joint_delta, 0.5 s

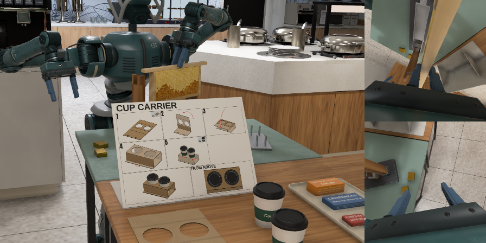R joints 111 96 -89 118 -86 86 9, 387 -428 218, 40 9 -91, 23 -97 0, 78. L joints 125 16 -102 76 130 -74 -18, 490 -33 327, 9 -39 -92, 97 23 0, 22. Torso joints 309. Base. Camera 1907 -880 572, -82 51 -27, 52 85 3

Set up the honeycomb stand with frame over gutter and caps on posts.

R500501500501500500500500 L523530503615493549574487 B500500500
